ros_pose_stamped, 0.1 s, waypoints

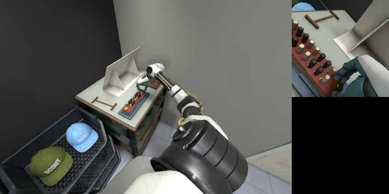R 495 -484 66, 0 0 -100, 84 54 0, 19, tips 15 30 124, 24 64 126, 7 63 126, -10 40 66, -21 39 60. Base. Head -46 45. Camera 63 -73 603, 48 -50 -72, -72 -70 1
pose: {position: {x: 0.4948, y: -0.4836, z: 0.0659}, orientation: {x: 0.480, y: 0.877, z: 0.001, w: 0.001}}
gripper: {position: 0.0188}
thumb: {thumb_x: 0.0148, thumb_y: 0.0296, thumb_z: 0.1245}
index: {index_x: 0.0241, index_y: 0.0637, index_z: 0.1263}
middle: {middle_x: 0.0066, middle_y: 0.0633, middle_z: 0.1257}
ring: {ring_x: -0.0095, ring_y: 0.0397, ring_z: 0.0656}
little: {little_x: -0.0211, little_y: 0.0386, little_z: 0.0598}
base: {forward: 0.0000, left: 0.0000, turn_left: 0.000}
head: {pan: -0.800, tilt: 0.779}

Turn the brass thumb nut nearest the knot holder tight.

pose: {position: {x: 0.4934, y: -0.4849, z: 0.0658}, orientation: {x: 0.583, y: 0.812, z: -0.003, w: -0.001}}
gripper: {position: 0.0017}
thumb: {thumb_x: 0.0168, thumb_y: 0.0466, thumb_z: 0.1185}
index: {index_x: 0.0221, index_y: 0.0537, index_z: 0.1223}
middle: {middle_x: 0.0056, middle_y: 0.0553, middle_z: 0.1217}
ring: {ring_x: -0.0095, ring_y: 0.0397, ring_z: 0.0626}
little: {little_x: -0.0211, little_y: 0.0386, little_z: 0.0567}
base: {forward: 0.0000, left: -0.0001, turn_left: 0.000}
head: {pan: -0.783, tilt: 0.781}
